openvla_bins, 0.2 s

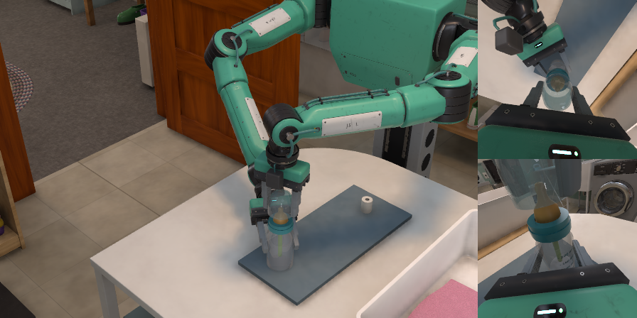R 95 198 1497, 13 80 -59, -99 10 -9, 61. L 92 105 1437, 1 83 55, 87 26 -41, 57. Base. Camera 1065, -2 -83 -55

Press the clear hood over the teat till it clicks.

128 128 128 128 128 128 104 128 136 133 129 127 127 103 128 128 128
